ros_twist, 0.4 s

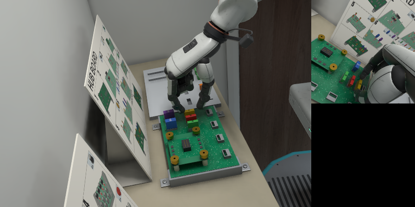R 529 122 64, 3 3 -100, 99 11 3, 17, tips 21 40 176, 24 93 178, 9 63 90, -14 60 80, -31 58 73. Camera 529 809 561, 11 -82 -57, -99 -2 -17

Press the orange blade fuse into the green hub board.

twist: {linear: {x: -0.001, y: -0.001, z: 0.011}, angular: {x: 0.00, y: 0.00, z: 0.00}}
gripper: {position: 0.021}
thumb: {thumb_x: 0.000, thumb_y: 0.000, thumb_z: 0.000}
index: {index_x: -0.005, index_y: 0.000, index_z: 0.000}
middle: {middle_x: -0.002, middle_y: -0.003, middle_z: 0.021}
ring: {ring_x: 0.000, ring_y: -0.005, ring_z: 0.017}
little: {little_x: 0.000, little_y: -0.001, little_z: 0.014}
